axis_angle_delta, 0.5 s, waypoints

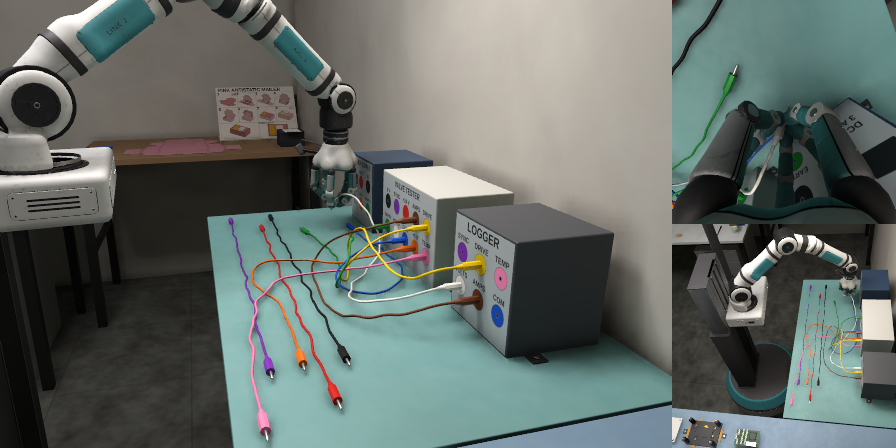R 652 183 66, 0 10 -99, 97 -23 -2, 6, tips 0 -10 142, 10 -3 143, 5 7 141, -5 12 144, -12 -7 143. Base. Camera 217 -1003 393, 33 90 -29, 94 -35 -1

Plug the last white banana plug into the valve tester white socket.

position: -6.8 -4.8 6.4; rotation: 0.16 -0.48 -0.86 29.6; gripper: 0.0; thumb: 0.0 1.4 -1.0; index: -2.3 0.8 -2.0; middle: -1.1 -1.5 -1.3; ring: 1.0 -2.4 -1.9; little: 2.2 1.4 -1.9
base: 0.0 0.0 0.0
